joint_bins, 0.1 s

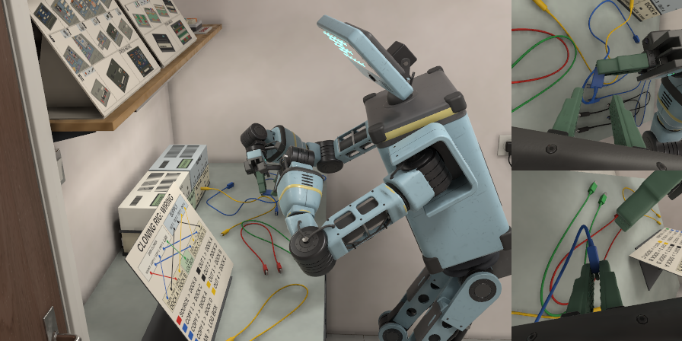R joints 69 26 -31 91 95 -94 -131, 499 -90 126, -21 76 -61, 13 64 76, 9. L joints 80 24 -60 123 50 -74 85, 452 -44 160, 39 -64 -67, -15 -76 64, 34. Torso joints 439. Base. Camera 277 1650 900, 13 -92 -37, -99 -12 -5

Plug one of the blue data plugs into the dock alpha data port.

128 128 128 128 128 128 128 1 128 128 128 128 128 128 128 79 128 128 128 128
